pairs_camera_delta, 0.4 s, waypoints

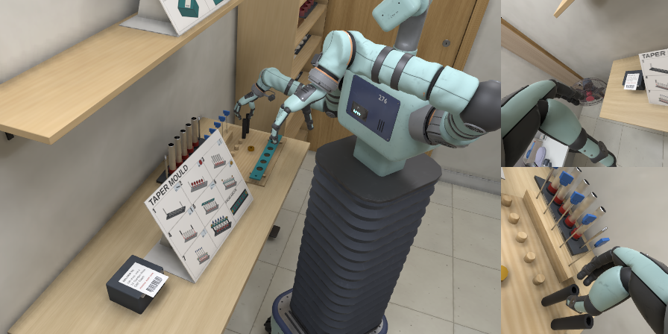R -25 -214 1830, -5 79 61, -99 3 -13, 27, tips 13 19 104, 18 59 106, 3 59 105. L 93 -78 952, -4 79 61, 86 -28 43, 81, tips 13 10 103, 18 -89 104, 3 -90 105. Base. Camera 1067, 5 -79 -61

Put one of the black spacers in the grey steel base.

R: position x=+0 y=+12 z=+9 rotation rx=-0.3 ry=+0.7 rz=-0.1 grip=-1 thumb thumb_x=+0 thumb_y=+1 thumb_z=+0 index index_x=+0 index_y=-2 index_z=-1 middle middle_x=+0 middle_y=-2 middle_z=+0 | L: position x=+0 y=+0 z=+0 | base forward=+0 left=+0 turn_left=+0.0
